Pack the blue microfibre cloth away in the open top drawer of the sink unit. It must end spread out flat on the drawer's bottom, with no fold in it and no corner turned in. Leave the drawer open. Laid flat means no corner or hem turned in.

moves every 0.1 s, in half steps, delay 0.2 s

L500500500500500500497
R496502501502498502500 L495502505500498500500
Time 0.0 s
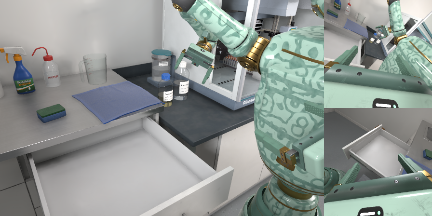C528 R527579466457550424411461525110e518509459 L560559352471513595588463532110e636592289

R489504498507496505492 L488508511498496502493
R473510497516492511500e501498465 L482514514496494503500
R454516495528486519491e501502443 L478516514496494503494
R437522492537480523500e494522420 L471518518495492505500
R427528492542478528492e487544405 L464522525495490505493
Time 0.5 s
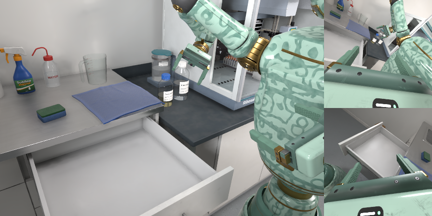C528 R521581466458556428414451513093e518510451 L556562355467514593587466536097e634594290

R423530493545476530500e491554404 L461526528495488505500
R421528493547476530491e500556406 L461528528495486505493
R423526493545476532500e503562410 L461528528493486505500
R423526493545476532492e502582418 L458528527493486505493
R419526494547476531500e508600419 L457528529493486505500
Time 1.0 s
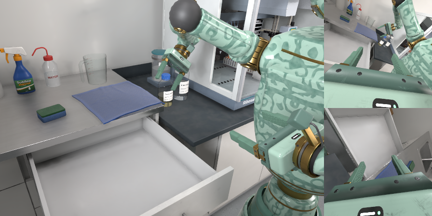C528 R500589464455571445432434469076e516524426 L545569362456517588584472547083e629597294

R419526494545476530491 L457528529493488505493
R425524492543472530500 L459528529495488505500
R429522494541468531495 L459528529495486505494
R433520493540466529500 L459528529493486505500
R439518492538462527495 L459528529493486505493
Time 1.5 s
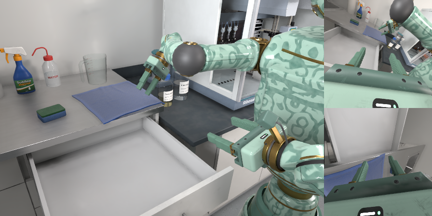C528 R478596461447576464465441427054e519552410 L533577370445520581579480558063e622600299

R444514493535458524500 L459528529493486505500
R449512492535456522495 L459528529493486505493
R452512493534454520500 L457528529493486505500
R454514493533452520495 L456528527493486505493
R456512492532454518500 L458528527495488505500
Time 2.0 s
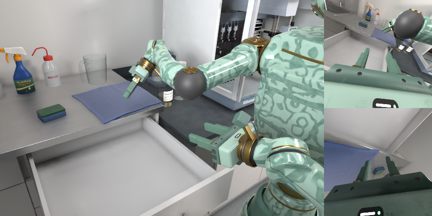C528 R461601458445577467515470406039e520566410 L519586379433522571571489570042e615603306

R456512492532456518500e494516513 L461528528495488505494
R458520492527462515500 L462526526493486505500
R463534489521472512497 L464526525493488505497
R469542488512482510500 L468520523495490505500
R475544489507490505500 L475516517497490505497
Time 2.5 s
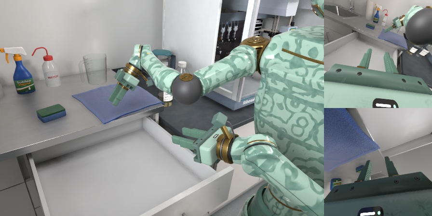C528 R451607456447578467549496413036e519573413 L509593386425521563564496577033e609608317

R482538493504496501500 L480514512496492503500
R489528494 L484510511496494503500
R493516497500500502500 L489508508
hold
hold
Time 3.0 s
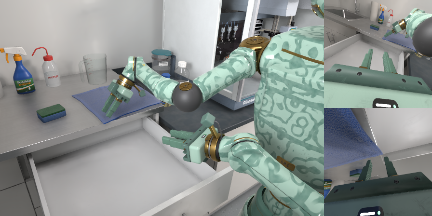C528 R446616453447578467553500415036e520578415 L503596390421521557559500581030e607610324

R502498500
hold
R500500500
R493508504
R485516505
R482518503
R488514502
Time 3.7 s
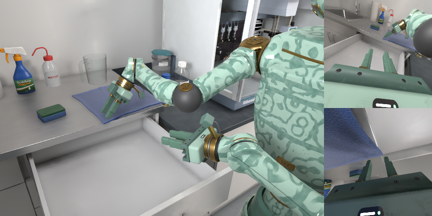C528 R444618454447578467553500415036e520579416 L503596390421521557559500581030e607610324

R494508501
R500506500
R502506502
R500506502
R500506500
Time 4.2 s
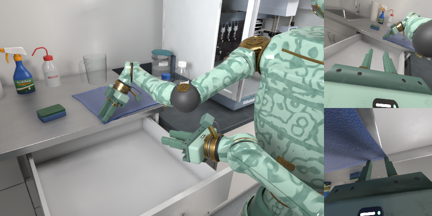C528 R442621454447578467553500415036e520580417 L503596390421521557559500581030e607610324

R502508500
hold
R500508502500500498490
R500508502500500498490
R502508500500500498490
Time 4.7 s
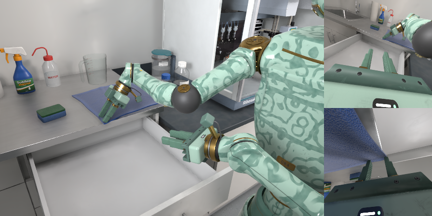C528 R442622454446577467553500415032e520581418 L504596390421521557559500581030e607610324

R502508500502500498490
R500506500502500498490
R500508500500500498492
R500508500500500498494
R502506500500500498495
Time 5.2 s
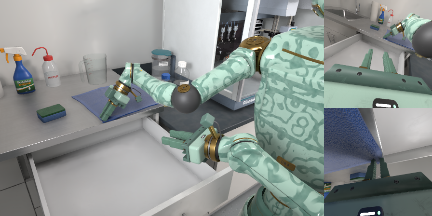C528 R442622454446577467553500415009e520581418 L504596390421521557559500581030e607610324

hold
R500508500
hold
R502508500502500500490
hold
hold
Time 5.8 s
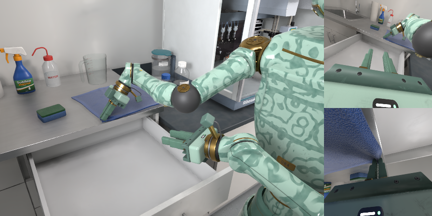C528 R442622454446577467553501415004e520581418 L504596390421521557559500581030e607610324

R500484502502498502500 L496502501500502500500
R500458502503498505500 L492502500500504500500
R503426504504498511500 L491502498500504500500
R505406505507496517500 L493502495500504500500
R507400507512494520500 L493502495500506500500
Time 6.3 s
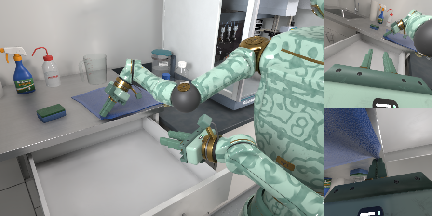C528 R442613455442575468554505416004e519578416 L502597390422521559560500580030e605609323

R508400509516492521500 L489504498500508498500
R511414506521490522500 L487506496498508498500
R513428504525490522500 L487506496500508500500
R516438501527490521500 L485506495500508500500
R518446498529488521500 L485506495500508500500
